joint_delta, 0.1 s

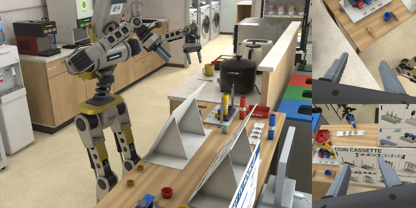R joints 109 35 -73 100 -99 81 42, 514 -69 428, 62 31 -72, 44 -90 0, 53. L joints 108 113 -91 100 -70 85 -47, 311 522 246, 44 -32 -84, -59 -81 0, 61. Torso joints 465. Base. Camera 1386 -1301 804, -57 74 -37, 80 60 -4

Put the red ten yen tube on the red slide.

R498499499496500499497500 L499498500499500500501500 B513500482
